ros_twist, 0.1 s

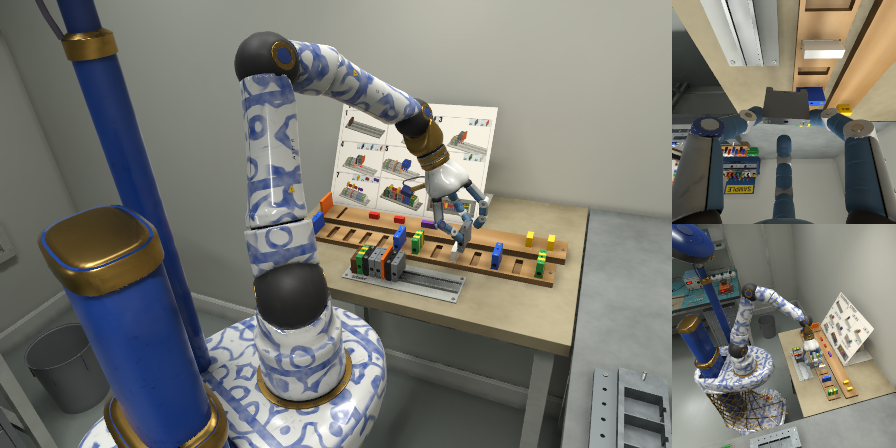R 497 -24 131, 17 -43 -89, 96 -12 24, 42, tips 0 -33 147, 28 23 147, -15 9 142. Base. Camera -259 -495 675, 56 65 -51, 72 -68 -9

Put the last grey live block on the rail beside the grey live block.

twist: {linear: {x: -0.165, y: 0.158, z: -0.029}, angular: {x: 0.00, y: 0.00, z: 0.00}}
gripper: {position: 0.027}
thumb: {thumb_x: 0.000, thumb_y: 0.000, thumb_z: 0.000}
index: {index_x: 0.000, index_y: 0.000, index_z: 0.000}
middle: {middle_x: 0.000, middle_y: 0.000, middle_z: 0.000}
cmd_vel: {linear: {x: 0.000, y: 0.000}, angular: {z: 0.00}}
